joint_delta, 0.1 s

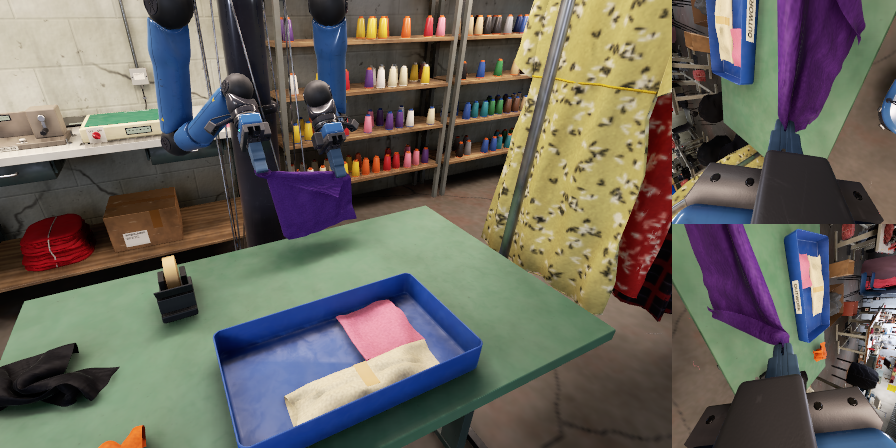R joints -35 -18 147 -24 -89 -63, 397 -104 235, 71 0 -70, 70 0 71, 2. L joints -32 -17 140 -19 -90 -63, 398 101 188, 61 0 -79, -79 0 -61, 2. Torso joints 716. Base. Camera 1227 -285 548, -79 36 -49, 42 91 -1

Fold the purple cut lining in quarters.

R499500500499500500501 L500500500499500500501 B500500500
